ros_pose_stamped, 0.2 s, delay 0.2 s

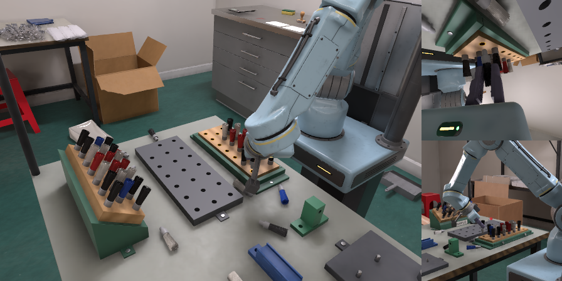R 444 87 885, -32 -55 -77, 86 -51 1, 13. Base. Camera 879 525 1307, -49 -69 -53, -83 56 3
pose: {position: {x: 0.4443, y: 0.0871, z: 0.8851}, orientation: {x: 0.820, y: 0.461, z: -0.292, w: 0.173}}
gripper: {position: 0.0131}
base: {forward: 0.0000, left: 0.0000, turn_left: 0.000}

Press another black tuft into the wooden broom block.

pose: {position: {x: 0.4408, y: 0.0869, z: 0.8791}, orientation: {x: 0.820, y: 0.446, z: -0.306, w: 0.188}}
gripper: {position: 0.0000}
base: {forward: 0.0000, left: -0.0001, turn_left: 0.000}
